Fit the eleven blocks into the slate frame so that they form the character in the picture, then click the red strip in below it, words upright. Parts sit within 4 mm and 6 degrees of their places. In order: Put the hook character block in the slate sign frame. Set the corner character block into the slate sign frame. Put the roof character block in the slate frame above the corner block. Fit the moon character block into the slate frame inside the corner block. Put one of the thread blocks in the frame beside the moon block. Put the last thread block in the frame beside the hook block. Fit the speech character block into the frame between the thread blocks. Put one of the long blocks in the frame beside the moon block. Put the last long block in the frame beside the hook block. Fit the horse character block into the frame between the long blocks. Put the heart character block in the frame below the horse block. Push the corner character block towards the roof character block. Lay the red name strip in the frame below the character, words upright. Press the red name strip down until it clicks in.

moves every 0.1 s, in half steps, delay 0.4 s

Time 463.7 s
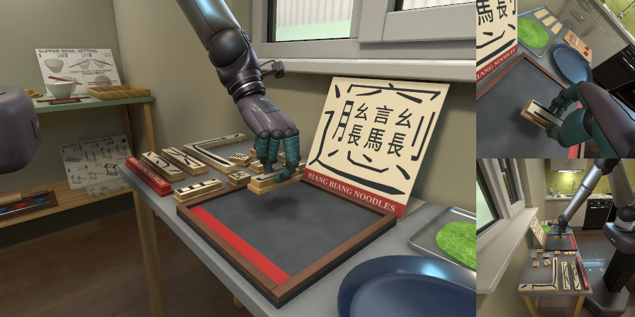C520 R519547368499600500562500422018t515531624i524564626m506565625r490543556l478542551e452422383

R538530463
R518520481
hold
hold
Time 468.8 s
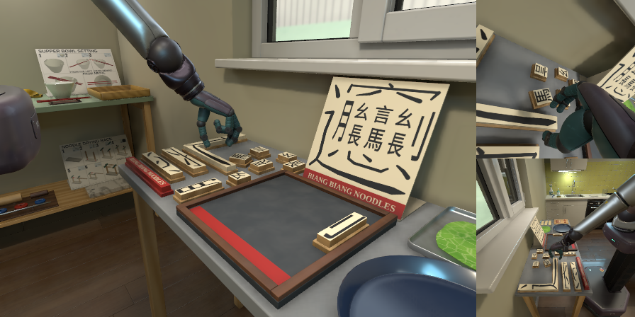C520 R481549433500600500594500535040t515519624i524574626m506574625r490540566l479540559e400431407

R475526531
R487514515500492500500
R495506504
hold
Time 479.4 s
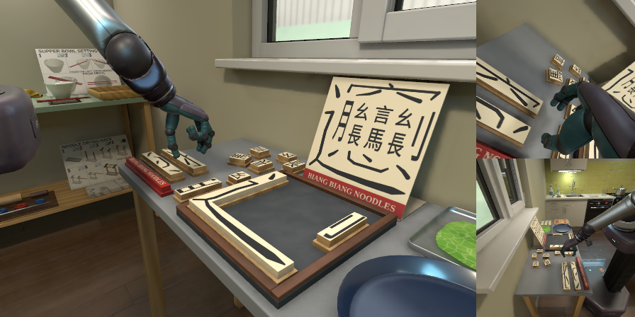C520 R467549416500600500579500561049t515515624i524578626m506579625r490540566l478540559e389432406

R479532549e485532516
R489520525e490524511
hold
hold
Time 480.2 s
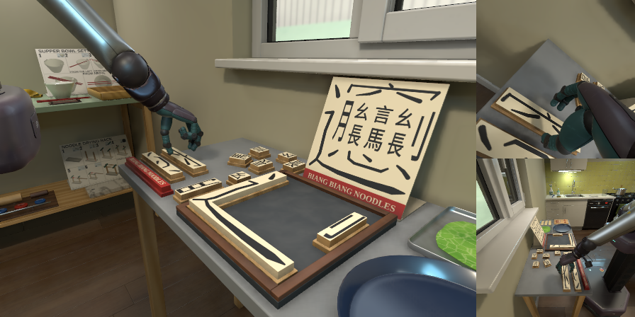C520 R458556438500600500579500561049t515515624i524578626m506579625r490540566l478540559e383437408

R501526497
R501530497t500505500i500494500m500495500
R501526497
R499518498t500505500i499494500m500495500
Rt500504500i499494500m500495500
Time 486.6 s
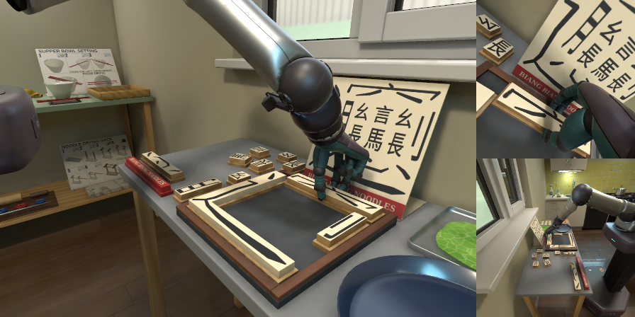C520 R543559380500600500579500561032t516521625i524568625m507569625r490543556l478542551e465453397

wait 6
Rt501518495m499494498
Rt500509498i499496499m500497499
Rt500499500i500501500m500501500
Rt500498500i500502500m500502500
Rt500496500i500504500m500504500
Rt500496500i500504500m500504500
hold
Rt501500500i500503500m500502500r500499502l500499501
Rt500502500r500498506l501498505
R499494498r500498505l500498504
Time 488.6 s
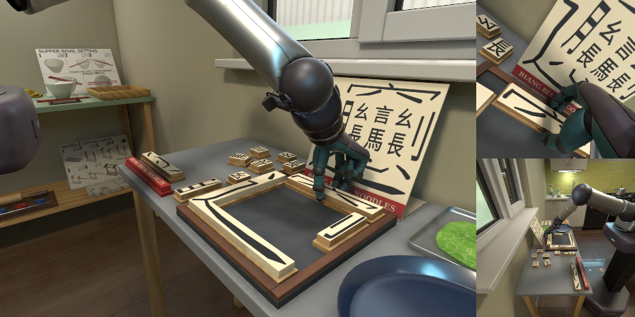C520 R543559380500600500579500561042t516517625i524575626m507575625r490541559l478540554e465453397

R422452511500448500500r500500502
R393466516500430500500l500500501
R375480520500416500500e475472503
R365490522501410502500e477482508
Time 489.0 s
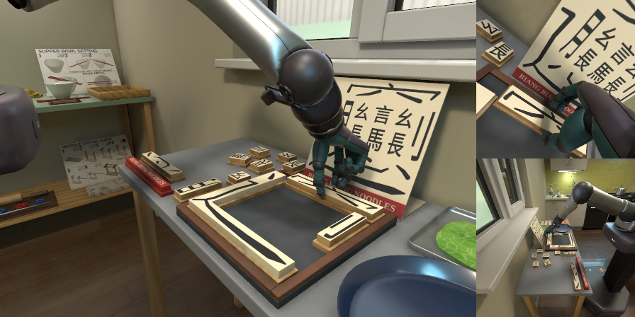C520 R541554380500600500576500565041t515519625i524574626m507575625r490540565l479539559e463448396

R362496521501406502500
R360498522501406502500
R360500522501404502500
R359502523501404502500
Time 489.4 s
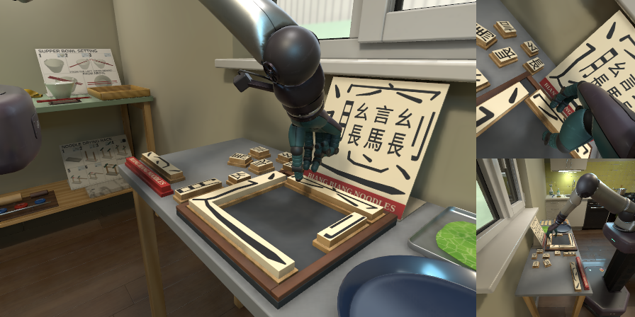C520 R525549383501600499547500588041t515519625i524574626m507575625r490540566l479539560e458442396

R360508522501406502500
R369518520501412502500e453506532
R381532519501420502500
R407538514499436503500
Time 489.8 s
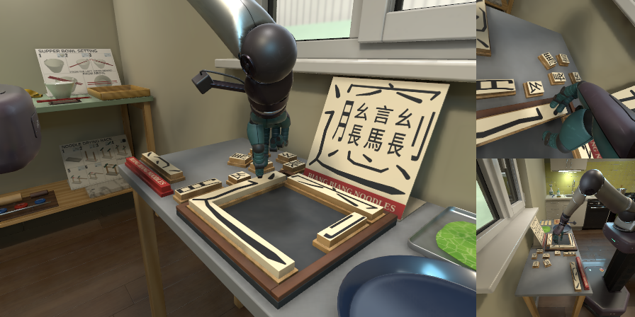C520 R503549387501600500497501600041t515519625i524574626m507575625r490540566l479539560e453439399

R435536508499456503500
R464526503501474502500
R482516499501488502500
hold
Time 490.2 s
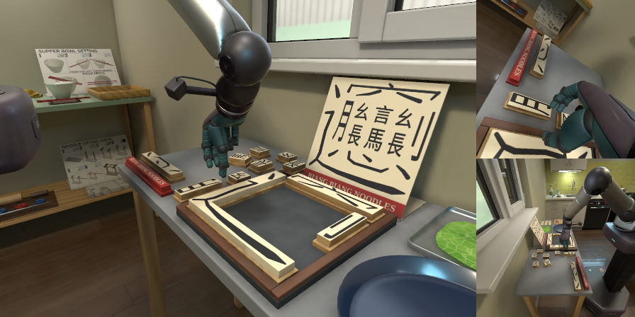C520 R483552390501600500452500588041t515519625i524574626m507575625r490540566l479539560e446440404

hold
hold
R499500498
R499508498
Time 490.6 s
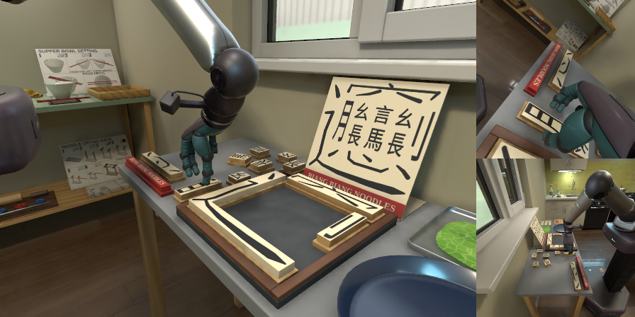C520 R476556391500600500439500579041t515519625i524574626m507575625r490540566l479539560e445443406

R500516500
R500524500
R500528500t500505500i500494500m500495500
R500524500
R499518498t500505500i500494500m500495500
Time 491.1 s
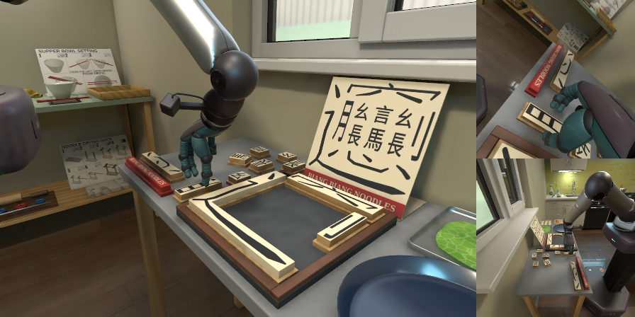C520 R476557391500600500439500579041t515519625i524574626m507575625r490540566l479539560e446443406

R499510498t500505500i500494500m500495500
Rt500505500i500494500m500495500
Rt500505500i500497500m500495500
Rt500502500m500499500
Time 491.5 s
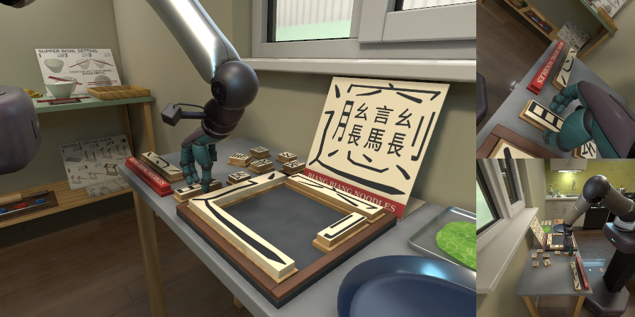C520 R476561392500600500439500579032t515523625i524569626m507570625r490540566l479539560e448446406

Rt500507498i499495499m500498499r500500499l500500499
Rt501513497i499493498m499495498r500500497l501500497
Rt501516495i498491497m499493497
Rt501515496r500500497
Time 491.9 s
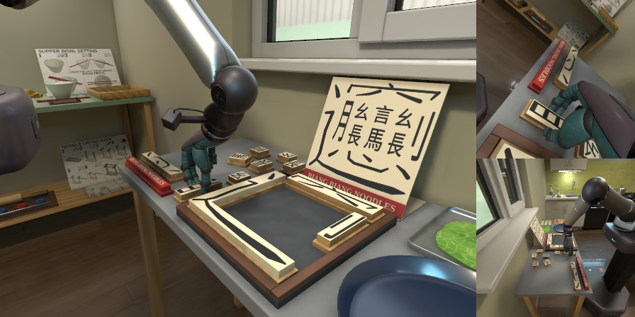C520 R476562392500600500439500579026t515525625i524566626m507567626r490540566l479539560e448447406

Rt501516496i499491498m500493498r500500497l501500497
hold
Rr500500497
R499488498r500500497l500500498
R501476497
R505458496500510500500
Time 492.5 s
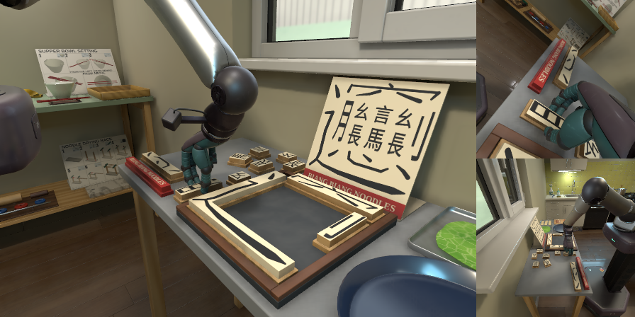C520 R476562392500600500439500579024t515526624i524565626m506566625r490540562l479539556e448447406

R509446496500522500500t502516496r500501498l500501498
R519446494500546500500e486458484
R528452489500566500500e487460482
R536462488500584500500
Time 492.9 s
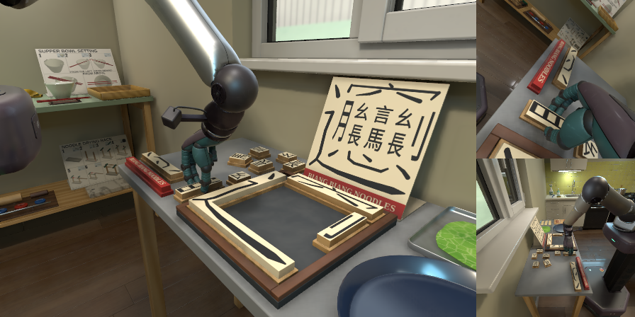C520 R476560392500600500439500579024t514526624i524565626m507566625r490540559l479539553e447444406

R542466485500594500500r500501499l500501499
R544470485500598500500
R544472485502600499500
R544478485502602499500i498491497r499502499l500501500e466468493
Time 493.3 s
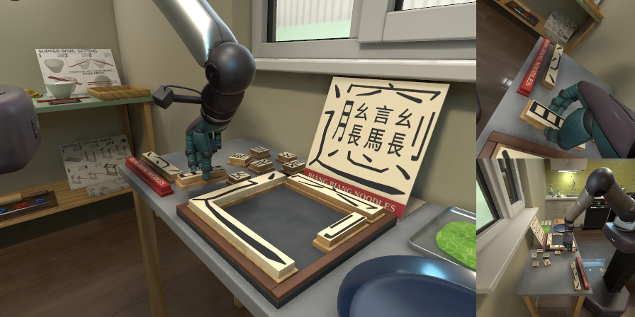C520 R480552391500600500461500592024t514526624i524565626m507566625r490540557l479540552e445438403

R544484485500602500500e459474501
R544490485500602500500e453478508
R544494486499602498500e451482507
R543496487499602498500e447484509
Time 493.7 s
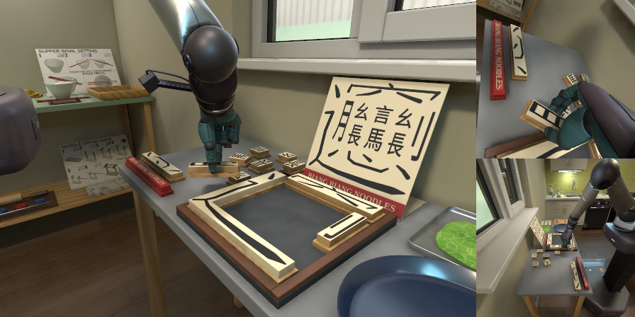C520 R487548389500600500514500599024t514526624i524565626m507566625r490541556l478541551e442431400

R542498485499602498500e445488510
R542498485499602498500e450490510
R544498485499602498500e456490505
R543498487500602500500e469488499
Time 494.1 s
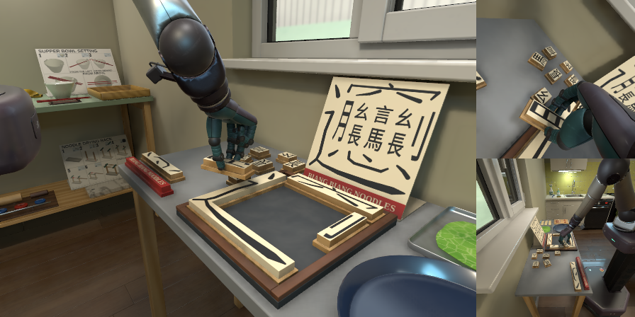C520 R494546387499600500565500576024t514526624i524565626m506566625r490543556l478542551e434428401

R543498487500602500500e484488494
R543500489499602498500
R545502488499602498500
R543508489497602499500
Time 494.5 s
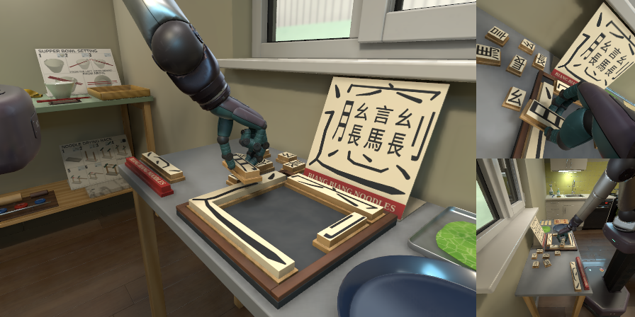C520 R501546385500600500596500529024t514526624i524565626m506566625r490543556l478542551e428426401

R543514487498600501500
R536522488498594501500
R533526490500582500500
R523528492500560500500
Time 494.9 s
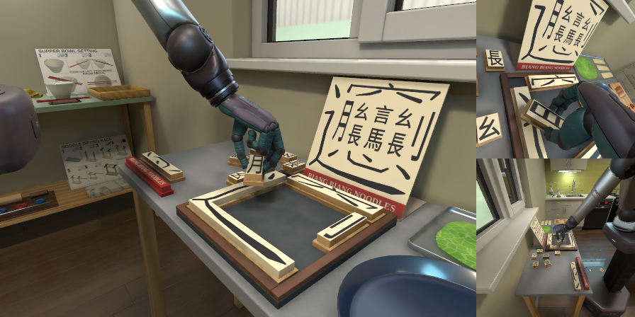C520 R508546383500600501596500473024t514526624i524565626m506566625r490543556l478542551e430425400

R515524495500538500500
R507516497500520500500
R503508497
hold
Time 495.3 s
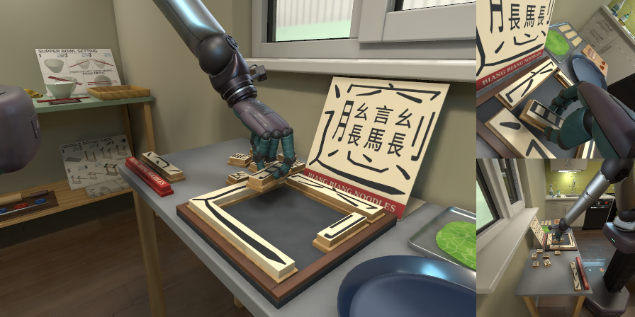C520 R514550381500600500571500430024t514526624i524565626m506566625r490543556l478542551e437431402

hold
hold
R501506497
R500512496501502502500
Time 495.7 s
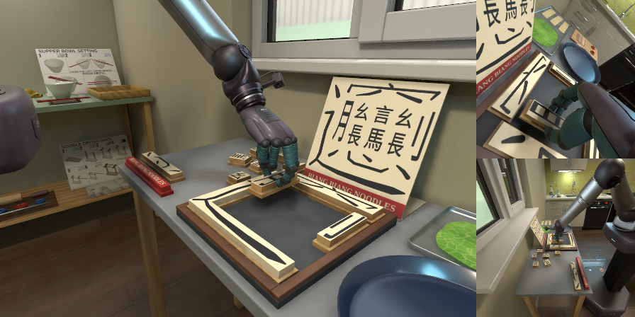C520 R516553381500600500562500422024t514526624i524565626m506566625r490543556l478542551e439433403

R500522496t503516496m499493497
R500526496500504500500
R501526497
R500524500
R501518502
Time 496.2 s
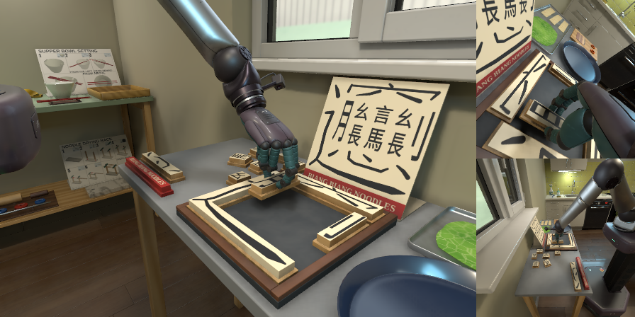C520 R516554380500600500561500421024t514526624i524565626m506566625r490543556l478542551e441434403

hold
hold
hold
hold
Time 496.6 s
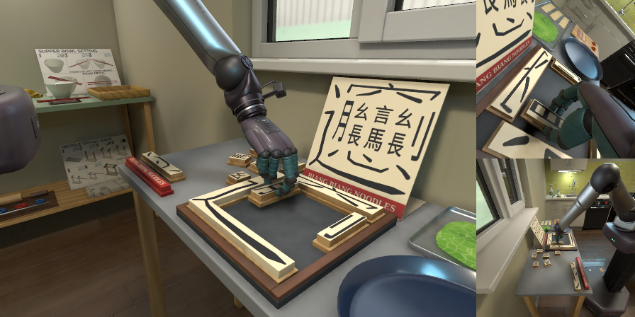C520 R516558380500600500560500420024t515526624i523565626m506565625r490543556l478542551e442438405

hold
hold
R499502498
hold
Rt501516496
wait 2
Rt500508498i500496499m500497499
Rt501500500i500499500m500499500
Rt500498500i500502500m500502500
Rt500496500i500504500m500504500
Ri500504500m500504500
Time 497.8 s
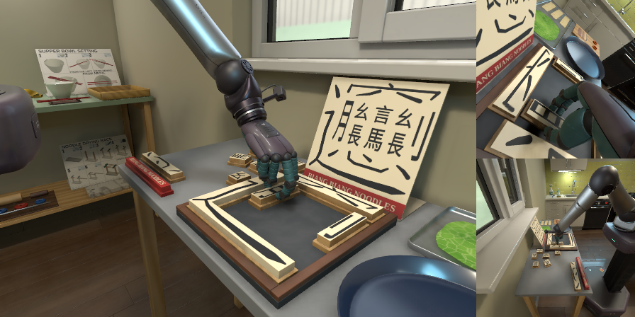C520 R516559381500600500560500420026t515525625i524566626m506566625r490543556l478542551e442439405

hold
Ri500502500m500502500r500498504l500498504
Rt500501500r500499504l500499503
R499490498r500498507l501498506
R499478498l501500503
R499464498r500500504l500500503
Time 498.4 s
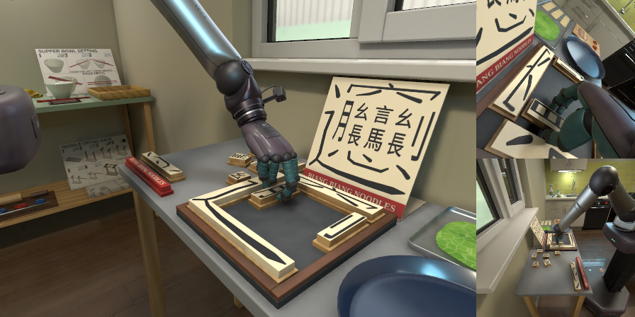C520 R516560381500600500560500420033t515522624i524570626m506570625r490543556l478542551e442439405

R499456498r500500502l500500502
R501462497r500500502
R501474497
Rr500500502l501500501
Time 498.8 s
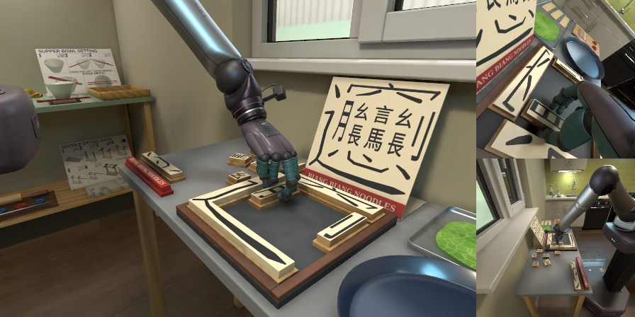C520 R516558381500600500560500420033t515522624i524571626m506571625r490540563l478540557e441437405

Rr500500501
R499498498l500499501
Rl500499501
hold
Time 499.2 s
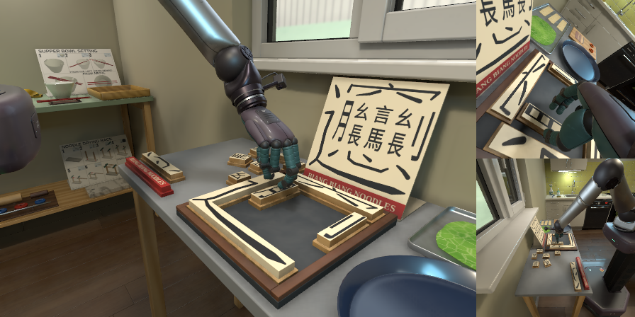C520 R516552381500600500560500420033t515522624i524571626m506571625r490540565l478540558e440433403

Rt500499500i500502500
Rt500492502i499510502m500492496
Rt500480501i496523501m499476477
Rt500471499i494527499m500475462
Rt500473497i493524496m499484461
Rm500495475
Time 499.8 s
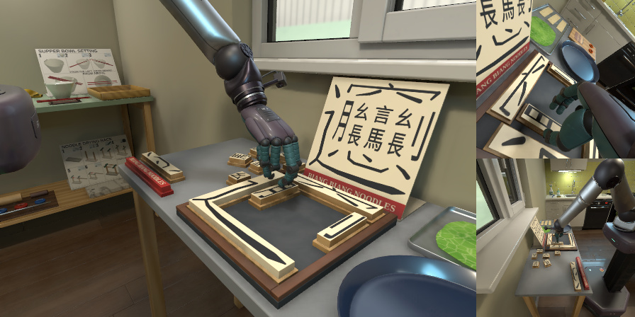C520 R516552381500600500560500420036t515521625i524574626m506569624r490540566l478539560e439433403

Ri497506498m501498489
Rm501499494
Rm501500496
R498498501500496500500t500511502i499488502
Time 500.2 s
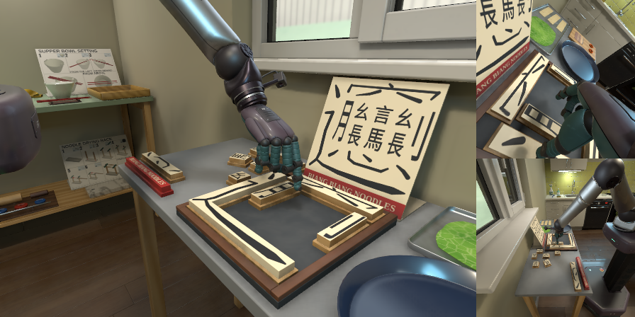C520 R516552381500600500560500420070t515489623i516604624m505544581r490540566l478539560e439433403

R495494504500488500500i500488502
R490490511500476500500t500514501i500487501
R482484519500460500500t500510500i500489500
R477484526500446500500t500509500i500489500
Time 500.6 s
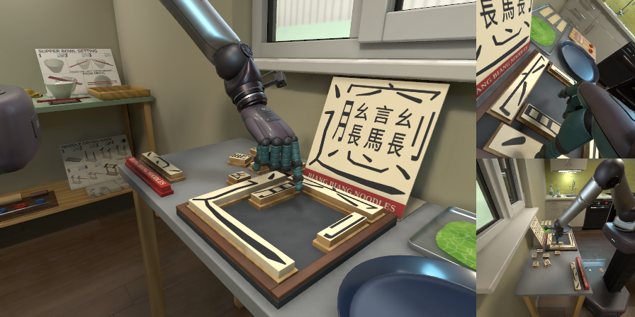C520 R516552381500600500561500420069t515490624i515603625m506543575r490540566l478539560e439433403

R473484532502436499500t500510500i500491500
R471488533500432500500t500502500i500499500m500500499
R471492533500430500500t500507500i500494500m500500497r500500498l501501498
R469496534500430500500t500501500i500498500m500500499r501500500l501500500
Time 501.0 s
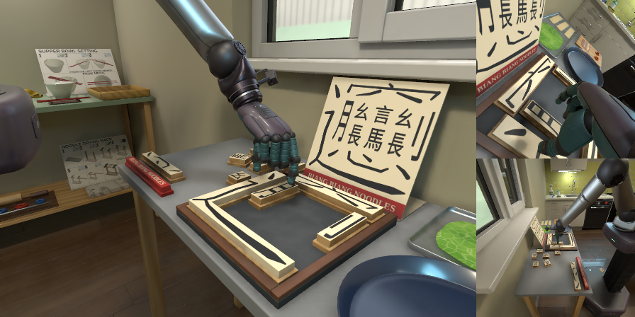C520 R514550384500600500574500433045t515505625i515586626m506544575r490540566l478539560e435430402

R469498534503430501500m500500501r500500501
R470500536503428501500t500500499i500498499r500500501l500500501
R470500536500428500500t500501500i500501500m500500501
R470504536500428500500e479516516
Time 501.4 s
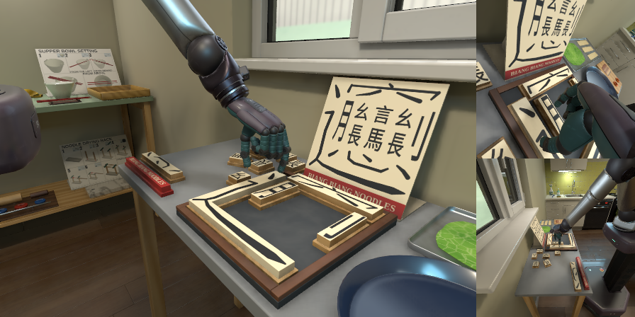C520 R510549389500600499594500466035t515512625i515580626m506544573r490540565l479539559e429428403

R470508536500430500500t500501500
R469514534501430502500
R469520534503430501500
R470524531503432501500
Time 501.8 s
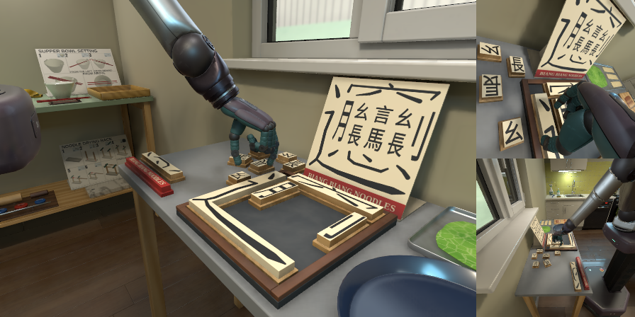C520 R505549396500600499600500505035t515512625i515580626m506544574r490540566l479539560e425428404

R475528527502438499500e512542527
R481526522502452499500e513542525
R487522515502468499500
R493516508500482500500
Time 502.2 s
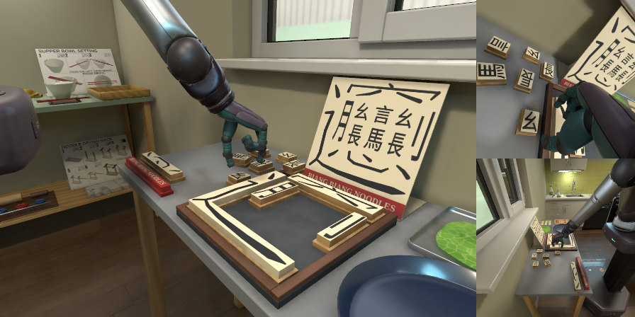C520 R500552402500600500591500542034t515513624i515581626m506544574r490540566l479539560e425432407

hold
hold
hold
hold
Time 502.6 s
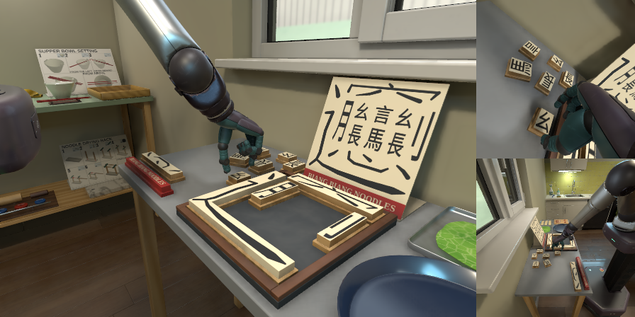C520 R498556405500600500579500561034t515513624i515581626m506544574r490540566l479539560e426438410

R499508498
R501518497
R501526497
R502530499t500505500i500495500
R502526499
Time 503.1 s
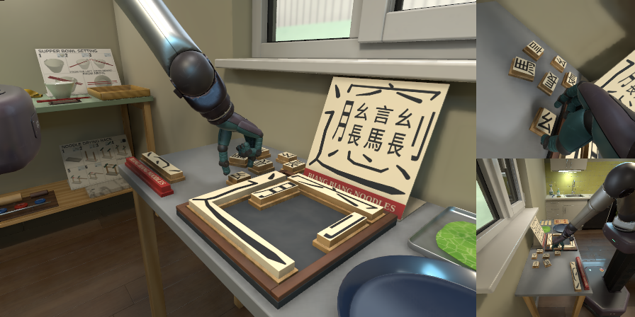C520 R498557405500600500578500562034t515513624i515581626m506544574r490540566l479539560e427439411

R499518498502498499500t500505500i500495500
Rt500504500i500494500
Rt500504500i500494500
R499500498t500504500i500494500
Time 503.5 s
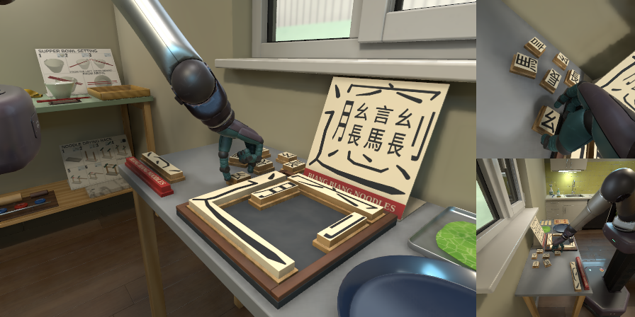C520 R498561405500600500578500562029t515516625i515577626m506544574r490540566l479539560e428443413

Rt500501499i500497499
Rt500506499i501492498m500500498r500500499l500500499
Rt501511498i502488497m500500497r500500497l500500497
Rt501514497i502487497m500500497l501500497
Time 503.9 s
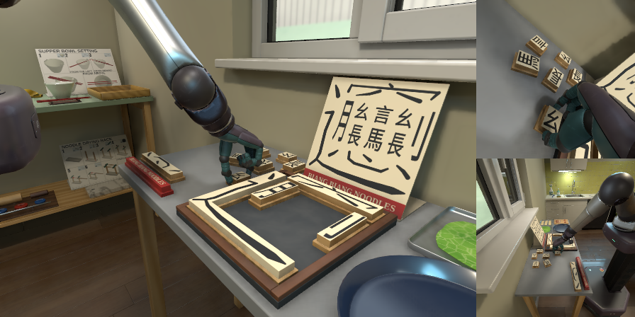C520 R498562405501600500578500563024t515519625i515572626m506544574r490540566l479539560e429445413

Rm500500497r500500497
Rm500500497r500500497l501501498
Rt501513498m500500497l500500498
Rm500500497r500500497l500500498
R501490497m500500497r500500497l500500498
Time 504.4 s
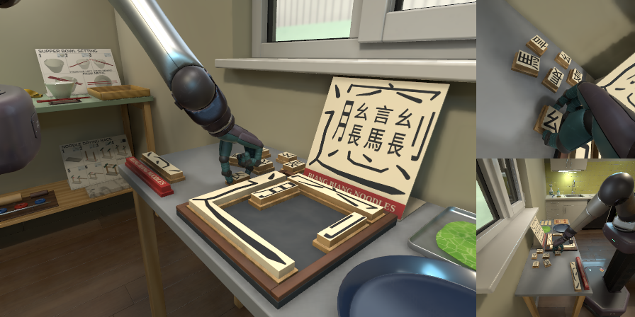C520 R498562405500600500578500563022t515520624i516571625m506544571r490540563l479539557e429445413

R501478497
R508458490m500500497r500501497l500501498e500462480
R519442478e506448469
R537432457e526444460
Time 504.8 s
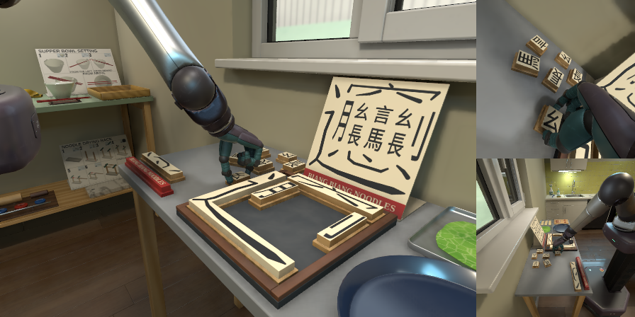C520 R498562405500600500578500563022t515520624i516571625m506544567r490540560l479540554e429444413

R555432438m500501498r500501499l500501499e543448454
R572442421e564464453
R582458410e577482456
R588476403r499501499e590504461
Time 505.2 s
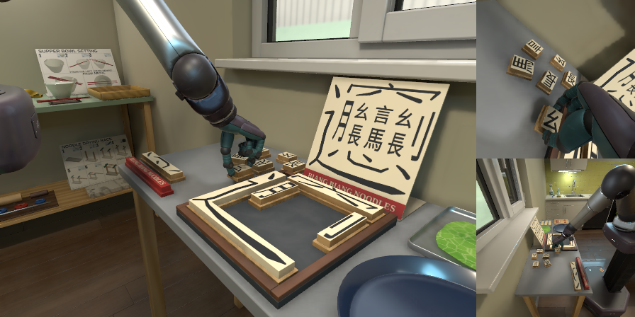C520 R500555403501600500578499563022t515520624i516571625m506544564r490541557l479541552e429437409

R589494400499502503500e598522464
R581514408e596538469
R570528422500502500500
R549532443
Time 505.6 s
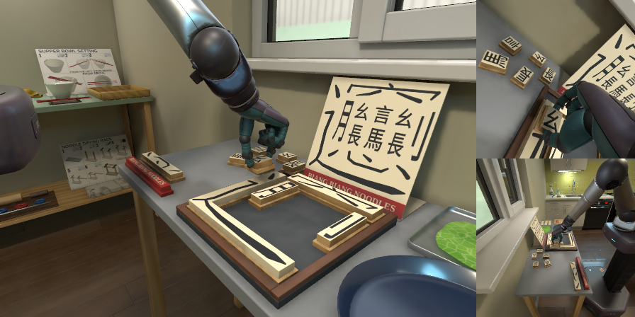C520 R513547390501600500578499563023t515520624i516571625m506545563r490542557l478542552e441433402

R530528464
R516518482
hold
hold
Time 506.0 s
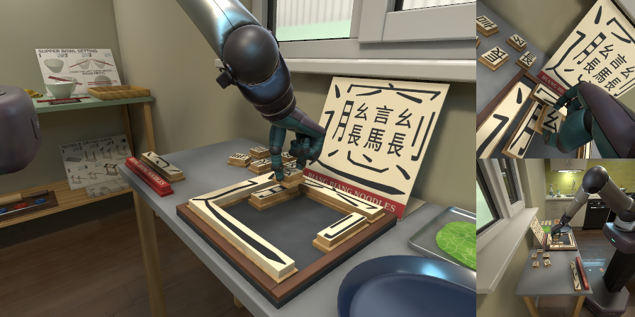C520 R524550377500600500579500562023t515520624i516571625m506545563r490542556l478542551e455440398

R499500498
hold
hold
R497508499
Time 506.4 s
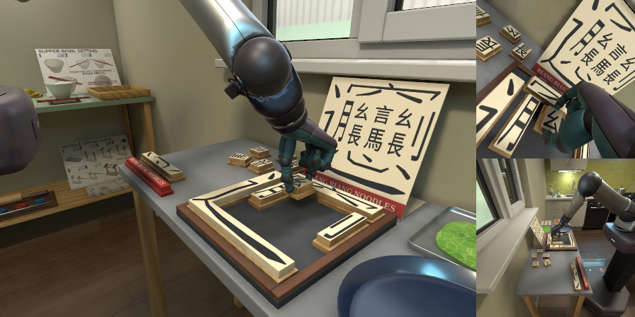C520 R526553375500600500579500562023t515520624i516571625m506545563r490542556l478542551e458442397

R497516499
R499526498500502500500
R500532500
R499530503t502513498i500488498l500500499
R495522509
R490512511
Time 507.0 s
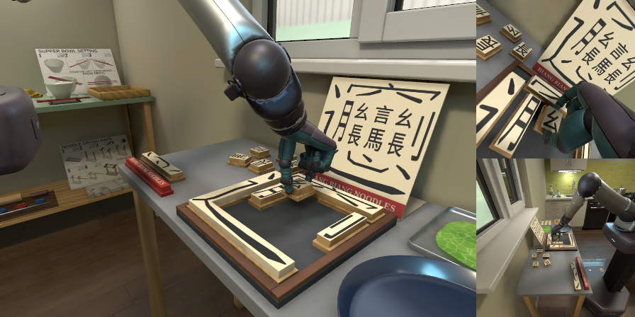C520 R526554375500600500579500562023t515520624i516571625m506545563r490542556l478542551e459443397

R487506515
R487502515
R489500514
hold
